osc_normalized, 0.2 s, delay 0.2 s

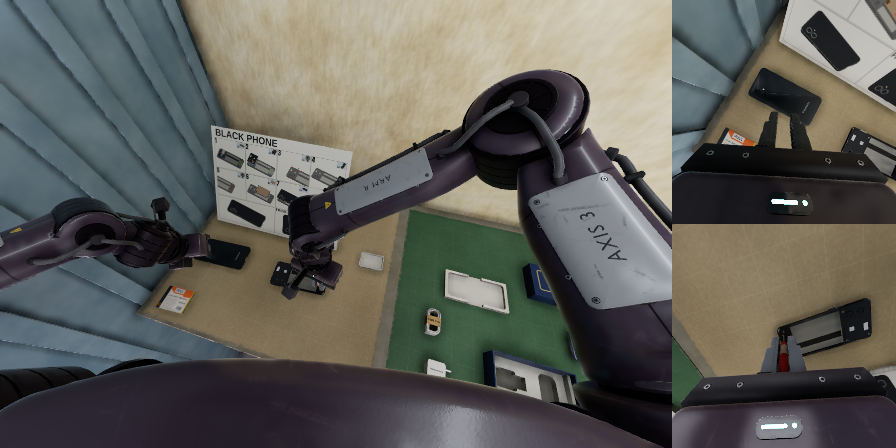R 362 74 911, 0 0 -100, 38 93 0, 10. L 402 382 971, 44 12 -89, 26 -97 0, 17. Base. Head 5 54. Camera 128 10 1510, 58 5 -81, 9 -100 0

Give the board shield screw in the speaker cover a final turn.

[-0.005, -0.002, -0.036, -0.002, 0.001, -0.320, 1.00, -0.003, 0.000, 0.002, 0.000, 0.000, 0.000, 0.68, 0.000, 0.000, 0.000, 0.000, 0.000]
